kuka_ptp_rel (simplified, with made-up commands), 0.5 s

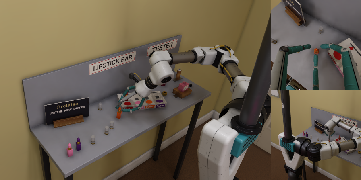R joints 98 44 -89 119 -113 66 -12, 563 -12 73, 49 31 -81, 11 -95 -29, 36, tips 0 -24 199, 21 12 200, -21 12 199. Torso joints 279. Base. Camera -152 680 858, 56 -61 -56, -68 -73 11

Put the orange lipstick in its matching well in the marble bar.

PTP_REL {A1 -3.20, A2 -0.10, A3 -1.27, A4 -0.10, A5 -4.10, A6 -1.76, A7 0.96}
GRIP(35.3)
